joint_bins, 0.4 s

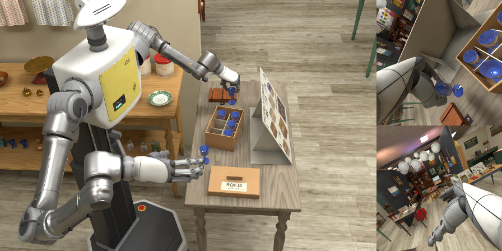R joints 15 57 22 115 -89 62 -127, 530 -291 1410, 22 88 -43, 98 -17 14, 104, tips 9 -10 133, 25 112 135, 7 113 135, -11 113 131. L joints -40 52 4 119 12 -45 27, 315 619 953, -4 34 -94, -99 -11 0, 24, tips 14 -21 134, 17 -74 135, 7 -47 72, -11 -44 64. Torso joints 918. Base. Camera 948 -977 2238, -37 65 -66, 89 45 -6

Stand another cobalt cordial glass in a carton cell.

128 128 128 128 128 128 128 255 128 128 128 128 128 128 128 128 128 128 128 128 104 154 131 155 140 152 109 22 128 128 128 128 128 128 128 128 126 128 128 126 128 128 128 128
